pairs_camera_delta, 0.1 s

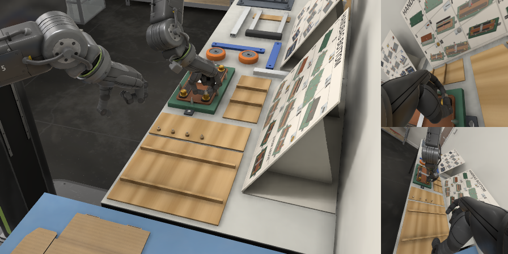R -123 -36 802, 2 79 62, 81 -38 45, 39, tips 13 4 97, 13 74 98, 5 37 63, -8 34 55, -18 33 50. L 40 -87 1123, 2 79 61, -97 16 -17, 2, tips 15 -29 90, 15 -49 91, 6 -37 53, -8 -35 47, -18 -35 43. Base. Camera 663, -2 -79 -61

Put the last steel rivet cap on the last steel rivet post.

R: position x=+0 y=+0 z=+0 grip=+1 thumb thumb_x=+0 thumb_y=-1 thumb_z=+0 index index_x=+1 index_y=+0 index_z=+0 middle middle_x=+0 middle_y=+0 middle_z=+0 ring ring_x=+0 ring_y=+0 ring_z=+0 little little_x=+0 little_y=+0 little_z=+0 | L: position x=+4 y=-9 z=+11 rotation rx=+0.1 ry=+2.8 rz=+2.2 grip=-2 thumb thumb_x=+0 thumb_y=-5 thumb_z=-2 index index_x=+1 index_y=+5 index_z=-2 middle middle_x=+0 middle_y=+0 middle_z=+0 ring ring_x=+0 ring_y=+0 ring_z=+0 little little_x=+0 little_y=+0 little_z=+0 | base forward=+0 left=+0 turn_left=+0.0
